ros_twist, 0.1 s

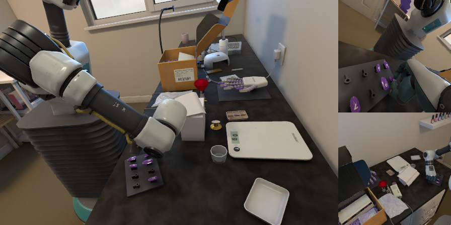R 432 -324 767, -5 8 -100, -81 58 9, 2, tips 18 34 106, 19 57 108, 7 44 68, -10 41 60, -21 40 55. Base. Camera 596 -733 1195, -14 83 -55, 99 6 -16

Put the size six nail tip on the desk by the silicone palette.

twist: {linear: {x: 0.000, y: 0.000, z: 0.000}, angular: {x: 0.00, y: 0.00, z: 0.00}}
gripper: {position: 0.000}
thumb: {thumb_x: 0.000, thumb_y: 0.000, thumb_z: 0.000}
index: {index_x: 0.000, index_y: 0.000, index_z: 0.000}
middle: {middle_x: 0.000, middle_y: 0.000, middle_z: 0.000}
ring: {ring_x: 0.000, ring_y: 0.000, ring_z: 0.000}
little: {little_x: 0.000, little_y: 0.000, little_z: 0.000}
cmd_vel: {linear: {x: 0.000, y: 0.000}, angular: {z: 0.00}}
